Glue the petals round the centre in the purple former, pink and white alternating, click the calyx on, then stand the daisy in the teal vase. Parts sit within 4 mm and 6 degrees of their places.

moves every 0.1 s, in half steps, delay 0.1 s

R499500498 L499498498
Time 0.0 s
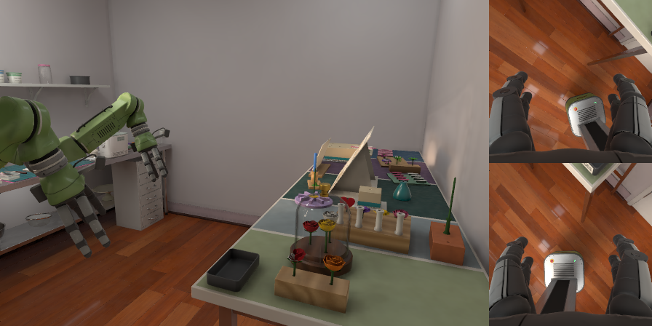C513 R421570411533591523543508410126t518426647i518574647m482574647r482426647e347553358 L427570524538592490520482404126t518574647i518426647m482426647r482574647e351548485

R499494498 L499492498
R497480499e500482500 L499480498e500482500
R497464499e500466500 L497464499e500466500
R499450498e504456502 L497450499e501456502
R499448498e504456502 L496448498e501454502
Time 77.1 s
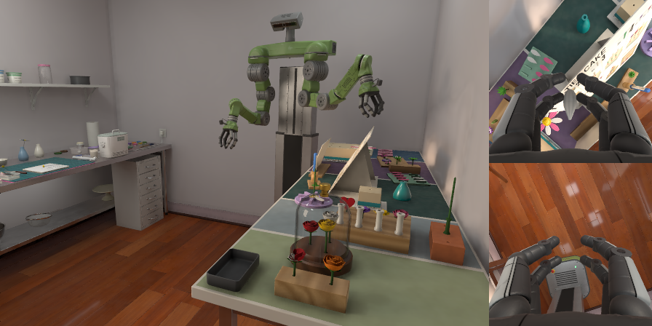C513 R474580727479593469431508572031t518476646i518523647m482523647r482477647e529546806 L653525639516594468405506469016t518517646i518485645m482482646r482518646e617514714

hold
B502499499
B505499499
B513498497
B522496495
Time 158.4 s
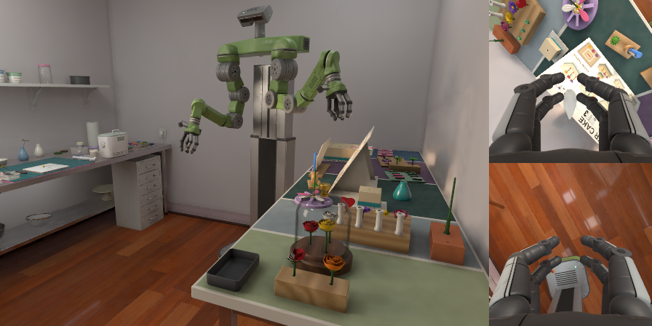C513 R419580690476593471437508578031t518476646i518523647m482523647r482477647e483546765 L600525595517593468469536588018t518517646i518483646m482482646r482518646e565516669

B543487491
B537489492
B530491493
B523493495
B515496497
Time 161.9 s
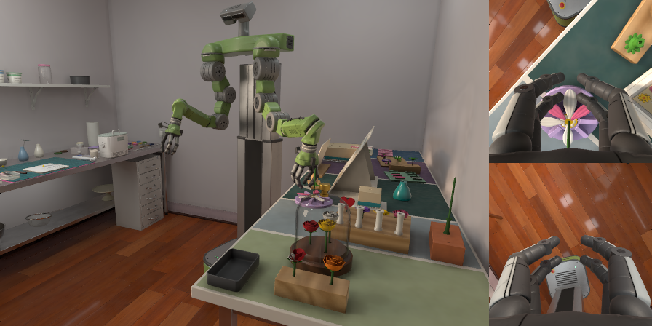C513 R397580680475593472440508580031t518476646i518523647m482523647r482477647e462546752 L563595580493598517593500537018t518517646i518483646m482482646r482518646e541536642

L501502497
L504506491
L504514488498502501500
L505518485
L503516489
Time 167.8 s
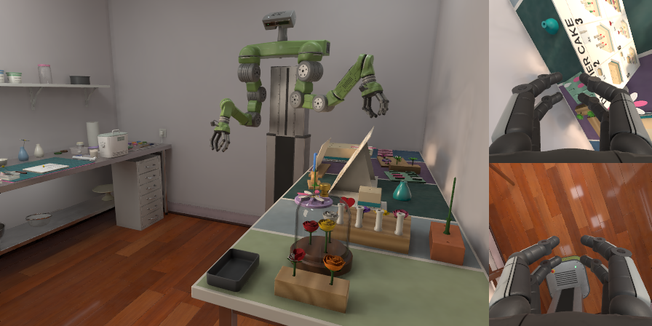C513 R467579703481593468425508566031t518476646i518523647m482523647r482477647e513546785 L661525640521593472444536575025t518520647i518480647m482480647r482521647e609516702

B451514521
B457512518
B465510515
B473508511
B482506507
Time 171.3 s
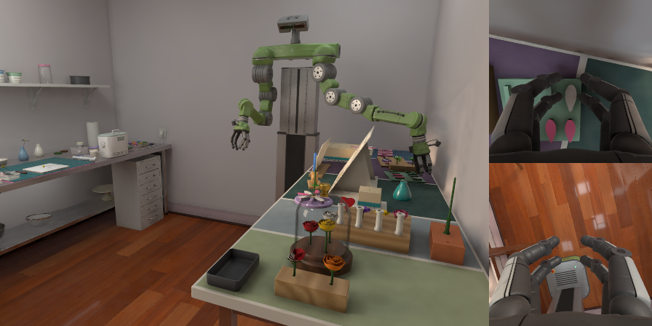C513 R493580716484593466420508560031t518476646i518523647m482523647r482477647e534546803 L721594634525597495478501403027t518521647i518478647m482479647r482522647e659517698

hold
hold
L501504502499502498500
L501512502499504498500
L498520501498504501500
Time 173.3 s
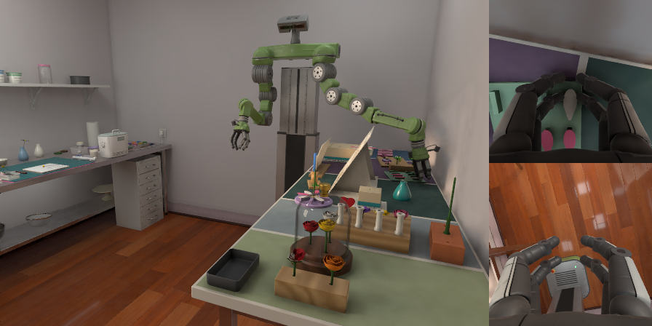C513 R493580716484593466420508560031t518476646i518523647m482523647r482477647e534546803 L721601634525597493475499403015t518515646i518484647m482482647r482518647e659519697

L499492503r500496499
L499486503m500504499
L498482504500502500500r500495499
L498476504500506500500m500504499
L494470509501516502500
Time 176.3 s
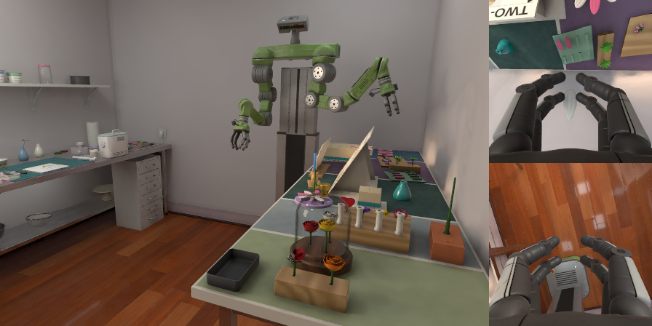C513 R493580716484593466420508560031t518476646i518523647m482523647r482477647e534546803 L691525669525593473550512586015t518515646i518485647m482484647r482517647e637517728

L498498501
Lm500509497
hold
Lr500490497
B504498499
B511495498
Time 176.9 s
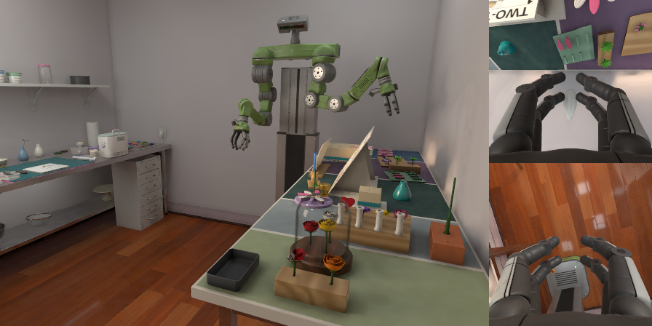C513 R493580716484593466420508560031t518476646i518523647m482523647r482477647e534546803 L691525668524593473550512586015t518515646i518485647m482484647r482517647e637517729

Lr500490496 B519492496
B526489495
B533486493
B539483492
B545481490
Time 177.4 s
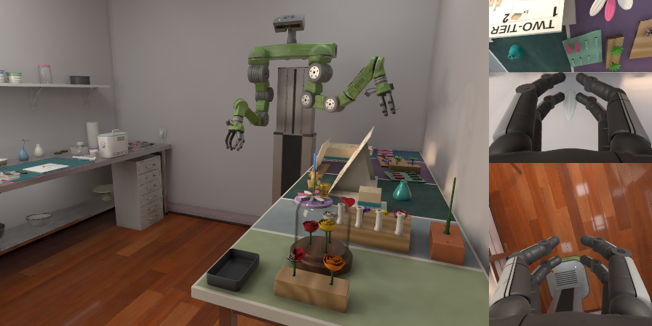C513 R483579710483593466421508561031t518476646i518523647m482523647r482477647e525546796 L680525659524593472552512585015t518515646i518485647m482483647r482517647e627517720

Lr500490496 B549479490
B553477489
B556475488
Lm500510496 B558475487
Lr500490497 B560474487
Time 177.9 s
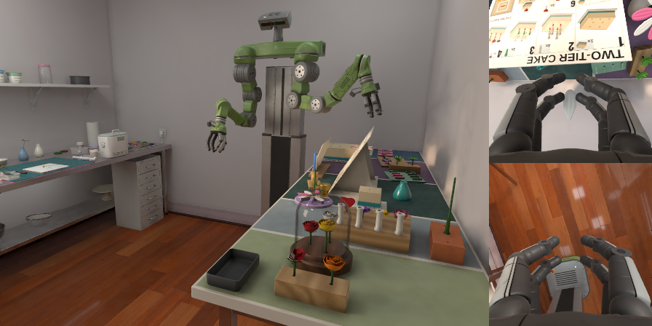C513 R457580694482593467424508564031t518476646i518523647m482523647r482477647e503546779 L652525636523593472555512583015t518515646i518485647m482483647r482516646e602517699

B561474487
Lr500489497 B559474488
B557475488
B555476488
B551478489
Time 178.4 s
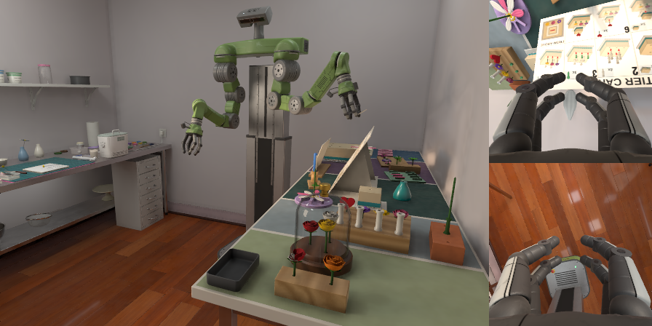C513 R425580677481593468427508568031t518476646i518523647m482523647r482477647e475546760 L617525609522593471559511580015t518515646i518485647m482483646r482517647e570517675

B547480490
Lm500511497 B542482491
Lr500489496 B536485493
B529488494
Lt500501500m500511496 B522491495
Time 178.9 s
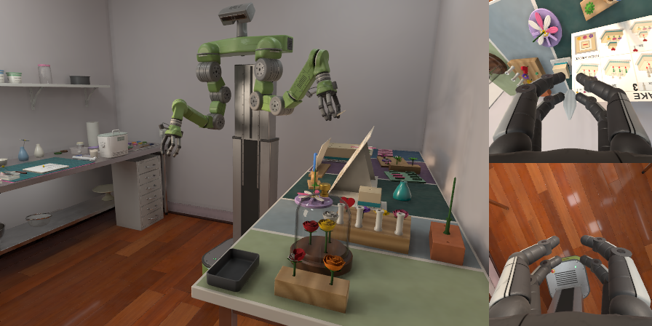C513 R400580666480593469429508570031t518476646i518523647m482523647r482477647e454546747 L590525591521593470562511578015t518515646i518485647m482483647r482516647e546517658

B514494497
B507497499
hold
hold
Lm500512496
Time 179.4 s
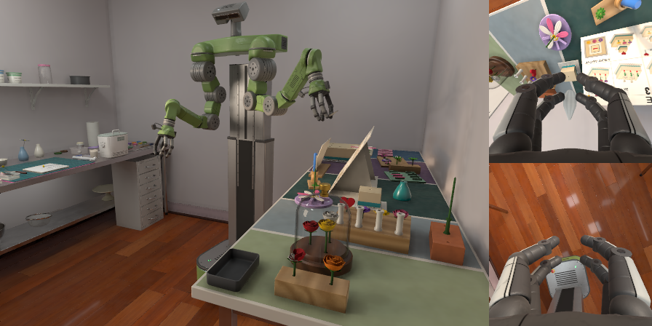C513 R394580663479593469430508571031t518476646i518523647m482523647r482477647e448546743 L583525586520593470563512577016t518516646i518485647m482483647r482516647e539517654

hold
hold
Lr500488495
Lm500512495
hold
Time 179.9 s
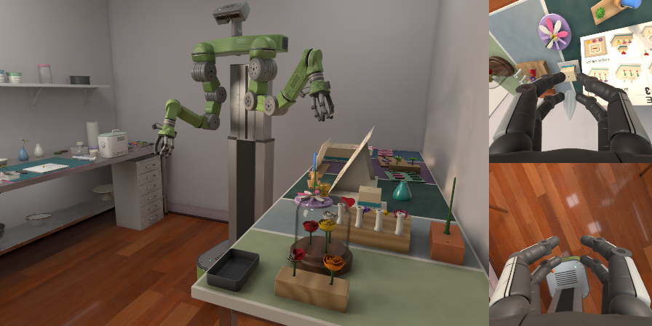C513 R394580663479593469430508571031t518476646i518523647m482523647r482477647e448546743 L583525586520593470563512577016t518516646i518485647m482483647r482516647e539517654

hold
hold
hold
hold
L500506500501508502500
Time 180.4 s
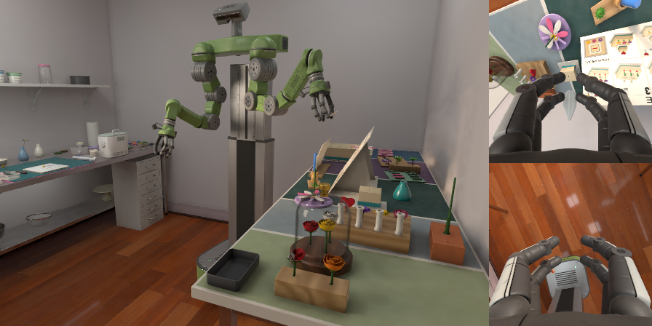C513 R394580663479593469430508571031t518476646i518523647m482523647r482477647e448546743 L583525586520593470563512577016t518516646i518485647m482484647r482516646e539517654

L500518500504516502500
L504534500507530503500
L507552496510548505500
L511572491516564507500m500513496
Re500502500 L513584487519576505500e525502483
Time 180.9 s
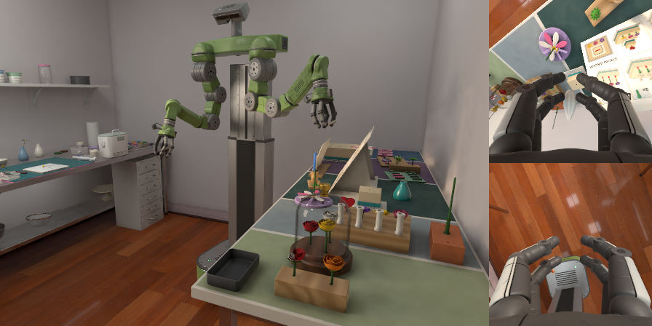C513 R394580663479593469430508571031t518476646i518523647m482523647r482477647e448546743 L584534585508596472582510556016t518516646i518485647m482484647r482516646e541519653

L513592483521582504500e525498476
L512596481522586501500m500513495e523502465
L510596478520586495500e518506461
L509596476520586490500r500488496e512514458
L508596474518586487500
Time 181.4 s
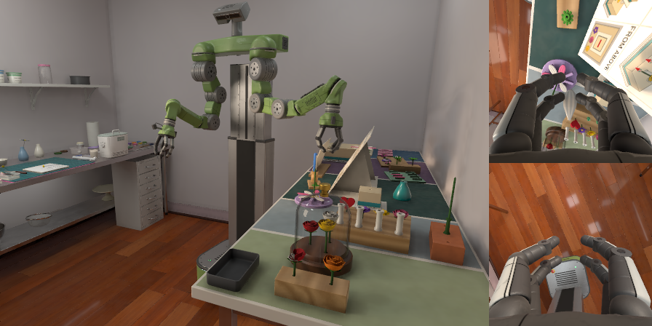C513 R394580663479593469430508571031t518476646i518523647m482523647r482477647e448546743 L587561580492600494598507484016t518516646i518485647m482484647r482516646e548520645

L507596473516586483500
L504592472514586480500
L502590473511582479500i500499500m500513495
Re501490502 L500576477506570482500
L499562482502556485500
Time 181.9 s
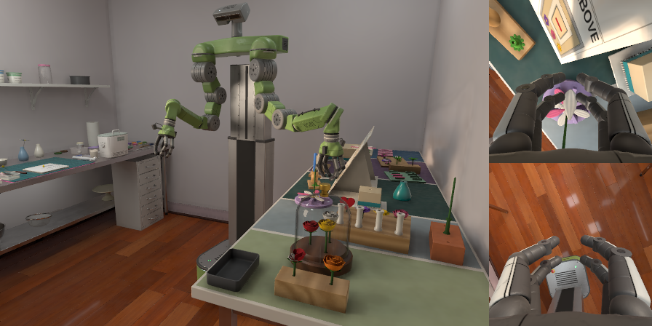C513 R394580663479593469430508571031t518476646i518523647m482523647r482477647e448547742 L589586573508599510559503419016t518516646i518484647m482484647r482517647e548532634

L500540488499538487500
L499522494499524491500
L499508498497512495500
Lr500487495
L499498503499500498500
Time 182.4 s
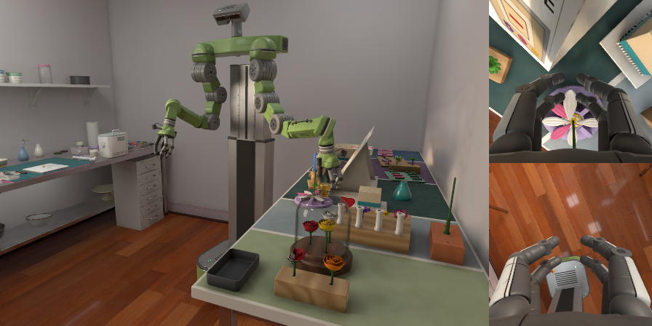C513 R394580663479593469430508571031t518476646i518523647m482523647r482477647e448546743 L589595570518598507536500407017t518516646i518484647m482484647r482517647e545537635

hold
L498500501
L496502498
L491506494
L488514488500498500500
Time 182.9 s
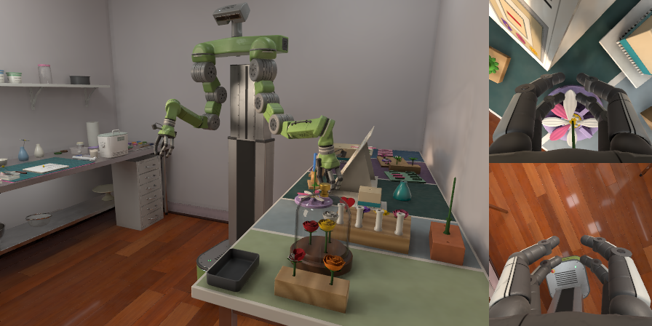C513 R394580663479593469430508571031t518476646i518523647m482523647r482477647e448546743 L589595569518598507536500407017t518516646i518484647m482484647r482516647e544538635

L487520489
L490516492
L495510499
Lr500486495
Lt500503500i500497500m500510495r500490496
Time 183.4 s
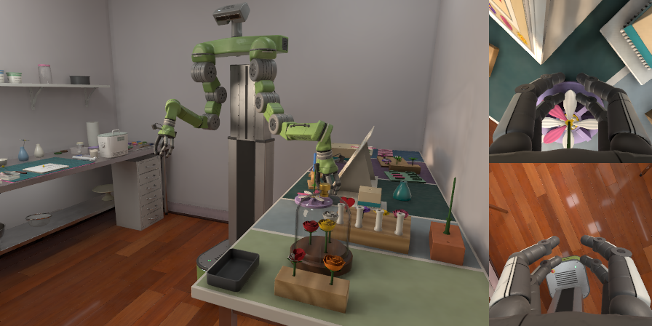C513 R394580663479593469430508571031t518476646i518523647m482523647r482477647e448546743 L587600566518598507537500407017t518516646i518484647m482484647r482516647e544537632

Lt500505500i500495500m500506496r500493496
Li500495500m500505496r500494496
Lm500505497r500495497
Lm500504498r500496498
Lm500503498r500497498
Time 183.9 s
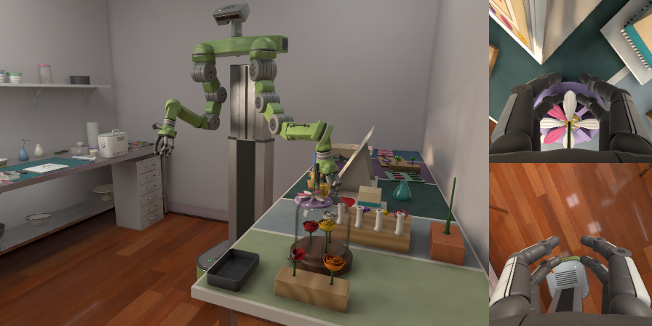C513 R394580663479593469430508571031t518476646i518523647m482523647r482477647e448546743 L587600566518598507537500407027t518521646i518479647m482483645r482517645e544537633

Lm500502499r500498499
Lr500499499
Lm500501500r500499500
Lt500502500i500498500m500499501r500502500
Lm500498501r500502501
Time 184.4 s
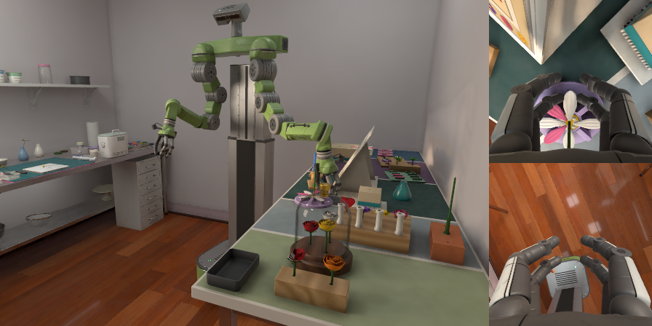C513 R394580663479593469430508571031t518476646i518523647m482523647r482477647e448546743 L587600567518598507537500407028t518522646i518478647m482482645r482518645e544537633

Li500499500m500497501r500503501
Lm500496501r500504501
Lm500496501
hold
hold
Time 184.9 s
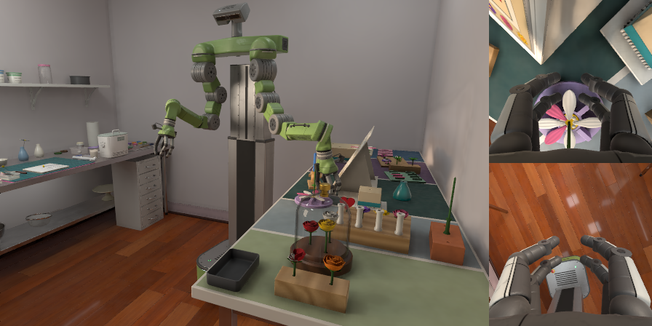C513 R394580663479593469430508571031t518476646i518523647m482523647r482477647e448546743 L587600567518598507537500407030t518523646i518477647m482478646r482522646e544537633

Lr500501501
L499496503
L501490502
L501486502
L502482503500498500500
L501474506499490503500t500499500i500502499m500501500r500498499
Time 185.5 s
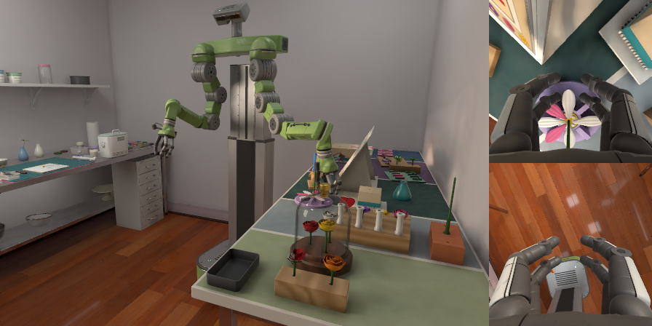C513 R394580663479593469430508571031t518476646i518523647m482523647r482477647e448546743 L587598566518598507537500407030t518523646i518477647m482477646r482523647e544537632

L503460510499478505500t500488496i500518494m500516495r500482494
L506446513499462510500t500498500i500502500m500501500r500497500
L508436516497446514500t500491497i500514496m500514496r500486496
L509424518493430516500t500504502i500493502m500494502r500507502
L511412522491420517500i500494502m500495502r500506502
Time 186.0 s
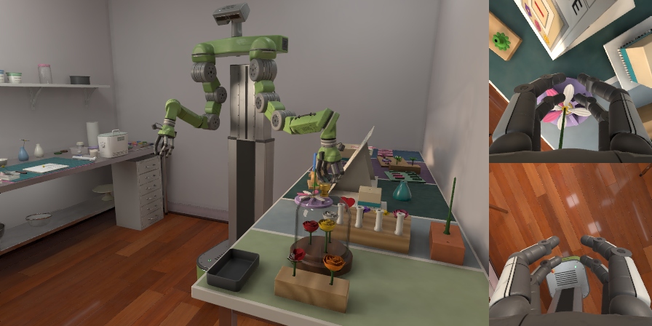C513 R394580663479593469430508571031t518476646i518523647m482523647r482477647e448546743 L588587569509599509561502421015t518517645i518486645m482485645r482514645e547532632

L510404524487414517500
L509404527486412515500
L509404527485410514500
L507404526481412511500e500464542
L507404526479412508500
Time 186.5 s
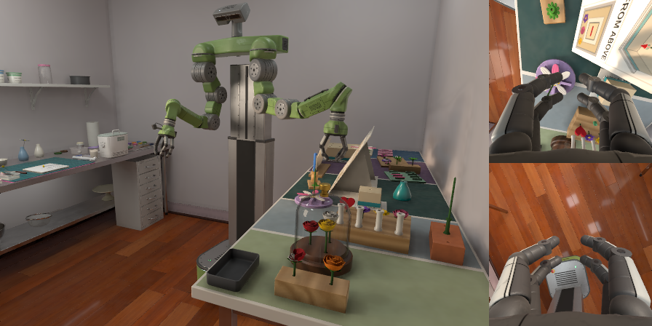C513 R394580663479593469430508571031t518476646i518523647m482523647r482477647e448546743 L590562574493600496599507487024t518520646i518480647m482480646r482520647e552519638

L507406526479412504500
L507408526481412500500
Re500498500 L506406525482414497500e479492527
Re500496500 L504416521482422494500e485506514
L501432518487436494500
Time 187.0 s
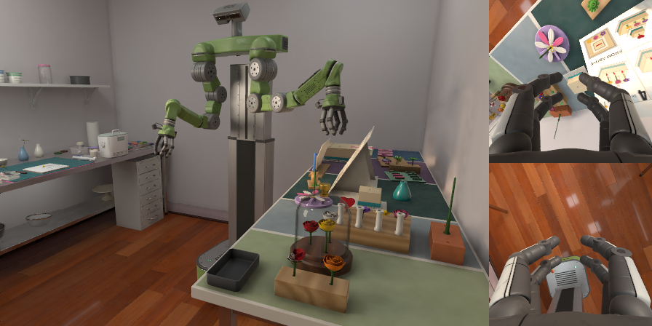C513 R394580663479593469430508571031t518476646i518523647m482523647r482477647e448545743 L592537580505596473578513562024t518520646i518480647m482480646r482520647e547513649

L501450513491454494500
L501468509495470496500
L501482506499482498500
hold
hold
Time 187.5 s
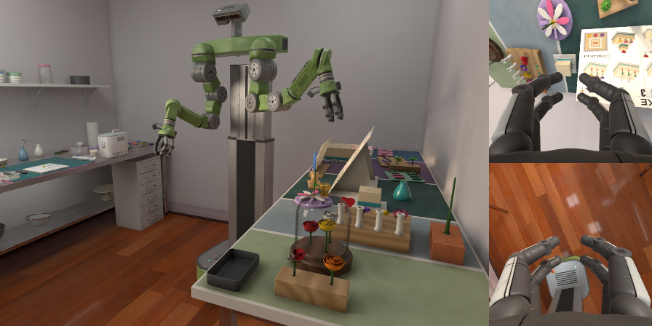C513 R394580663479593469430508571031t518476646i518523647m482523647r482477647e448545743 L593525583521593471548516586024t518520646i518480647m482480646r482520647e543512651

hold
hold
B496502501
B488504502
B479507503
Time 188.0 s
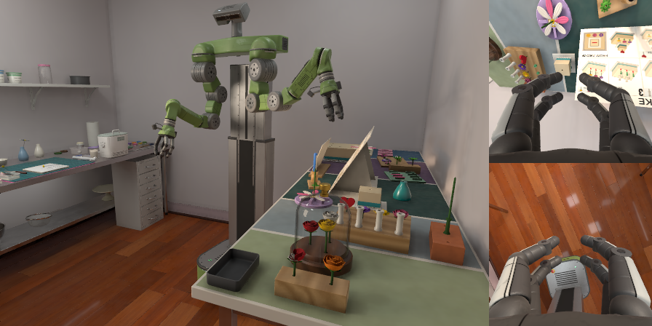C513 R395580663479593469430508571031t518476646i518523647m482523647r482477647e449545743 L594525583521593472548515586024t518520646i518480647m482480646r482520647e544512651

L508498509498500501500 B471511504
B463514506
B456516507
B450518508
B446520509
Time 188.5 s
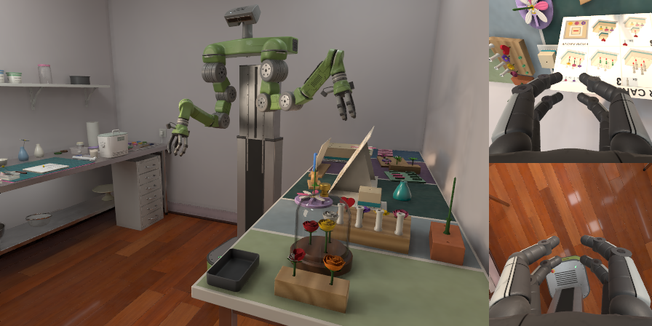C513 R413580673480593469429508569031t518476646i518523647m482523647r482477647e463545753 L614525598522593472546516587024t518520646i518480647m482480646r482520647e560512663

B441521510
B438522510
B436523510
B435524511
B435523511
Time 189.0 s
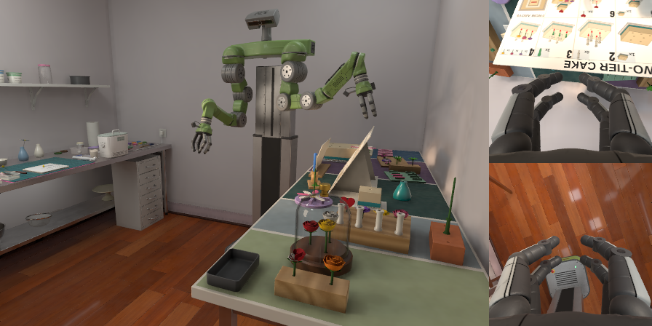C513 R446580693481593468426508566031t518476646i518523647m482523647r482477647e495545777 L650525626523593473543516589024t518520646i518480647m482480646r482520647e596512691

B435523511
B438522510
B441521509
B447519508
B453518508
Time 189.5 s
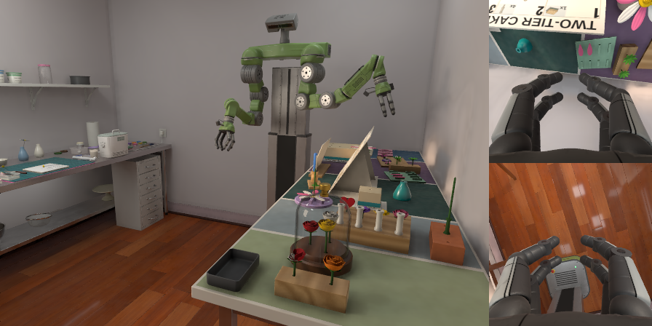C513 R473579711482593467423508564031t518476646i518523647m482523647r482477647e517545794 L679525651523593473540516590024t518520646i518480647m482480646r482520647e620512711

B459515507
B465513506
B473510504
B481507503
B490503502
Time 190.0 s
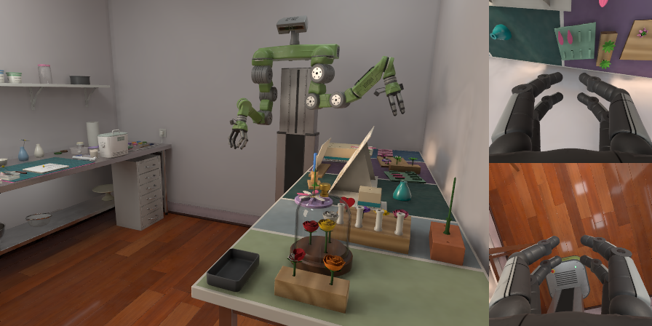C513 R491579723483593467422508562031t518476646i518523647m482523647r482477647e534545808 L698525667524593474538516591024t518520646i518480647m482480646r482520647e638512728

hold
hold
hold
hold
hold
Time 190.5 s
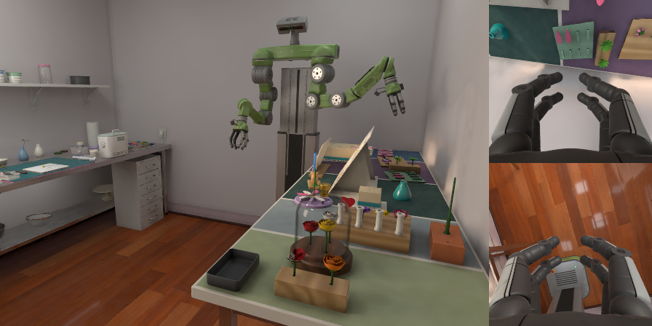C513 R491580723483593467422508562031t518476646i518523647m482523647r482477647e535545809 L698525667525593474537516591024t518520646i518480647m482480646r482520647e640512730

hold
hold
hold
hold
L496504498500492500500
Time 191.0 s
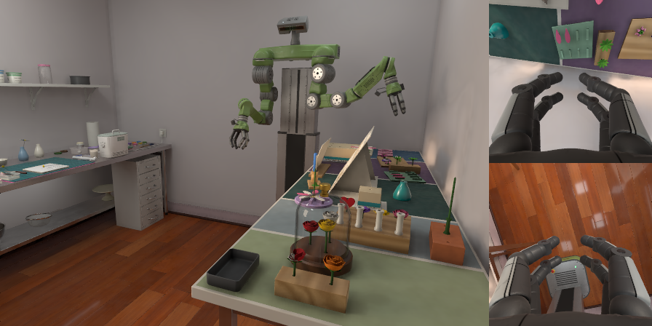C513 R491580723483593467422508562031t518476646i518523647m482523647r482477647e535545809 L699525668524593474537516591024t518520646i518480647m482480646r482520647e641512730

L497512495501482502500
L497524490502466503500
L496536486503450505500
L495550480504432507500
L495558473503420510500
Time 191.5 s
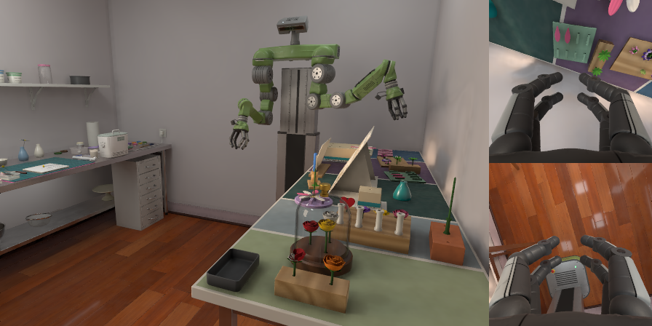C513 R491580723483593467422508562031t518476646i518523647m482523647r482477647e535545809 L698531665528595484507515599024t518520646i518480647m482480646r482520647e640512727

L497562469502414511500
L500564469499410510500
L505566474497408511500
L509566476495408510500
L510566478494408509500
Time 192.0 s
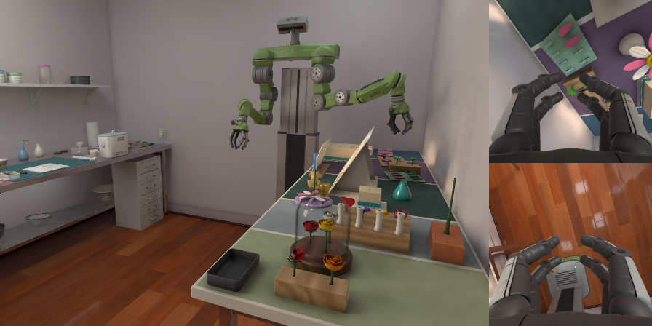C513 R491580723483593467422508562031t518476646i518523647m482523647r482477647e535545809 L698550657521598507430510571024t518520646i518480647m482480646r482520647e643507717

L509566480491408508500
L511566484488408507500
L512564486487408506500
L512564488488410503500
L511566491487408501500
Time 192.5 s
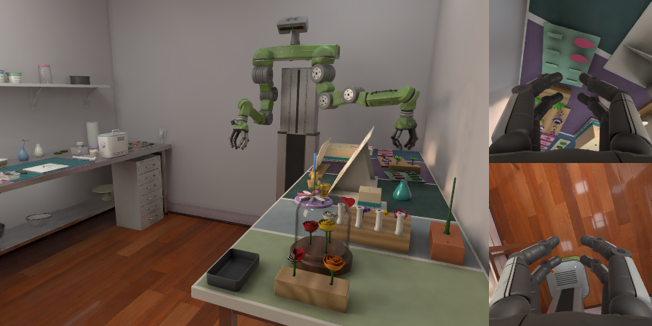C513 R491580723483593467422508562031t518476646i518523647m482523647r482477647e535545809 L701568652506599511401506492024t518520646i518480647m482480646r482520647e651504708

L510566494486408499500
L510566497485408498500
L506566499485410495500
L504564500487414494500
L503554501490426495500
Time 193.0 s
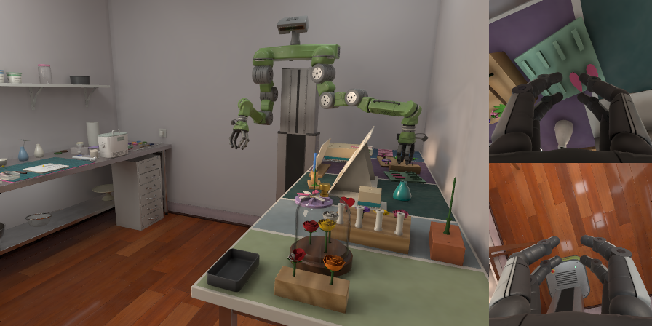C513 R491580723483593467422508562031t518476646i518523647m482523647r482477647e535545809 L703586650502600502440503420024t518520646i518480647m482480646r482520647e655507707

L501542502492440495500
L501528502495458496500
L499516503498476497500
L499504503498490497500
L498500504499496498500
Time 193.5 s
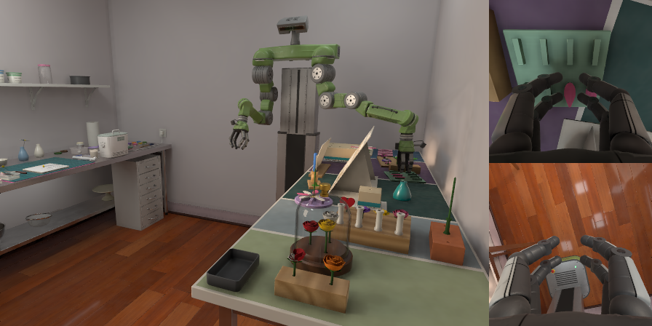C513 R491580723483593467422508562031t518476646i518523647m482523647r482477647e535545809 L704595649505600499478500402024t518520646i518480647m482480646r482520647e654511708

L499498503
hold
hold
L499504503
L499510503
L499518503498500501500
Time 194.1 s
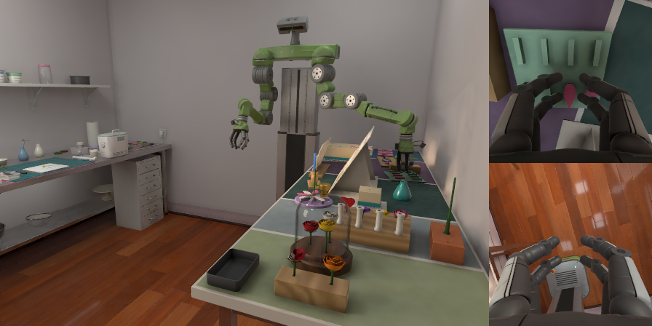C513 R491580723483593467422508562031t518476646i518523647m482523647r482477647e535545809 L704596649505600499479500402024t518520646i518480647m482480646r482520647e654512708

L499524503
L500520504
L501510502
L499502503
hold
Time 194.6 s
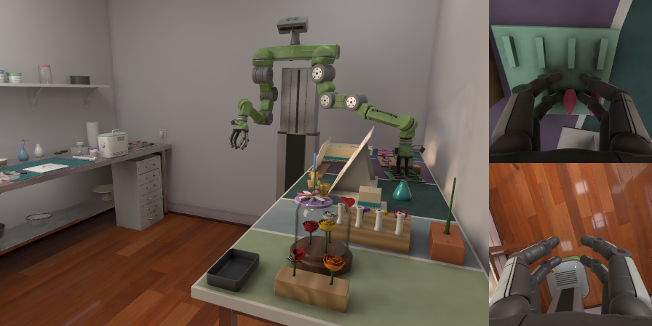C513 R491580723483593467422508562031t518476646i518523647m482523647r482477647e535545809 L704601650505600499479500402024t518520646i518480647m482480646r482520647e655514707

L499498503
hold
Lt500498500i500501500m500501500r500499500
Li500503499m500502499r500497499
Li500502500m500502500r500498500
Lt500499500i500502500m500502500r500498500
Lm500502500r500498500
Lt500499499i500502499
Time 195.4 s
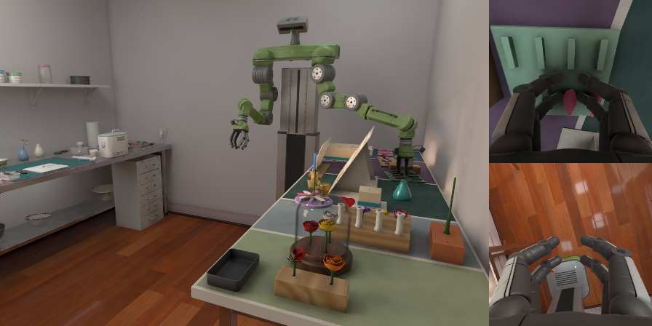C513 R491580723483593467422508562031t518476646i518523647m482523647r482477647e535545809 L704601649505600499479500402019t518518646i518483646m482482646r482518647e655514708

Lt500498499m500502499r500497499
Lt500499500
Lr500498499
hold
Lm500502500
hold
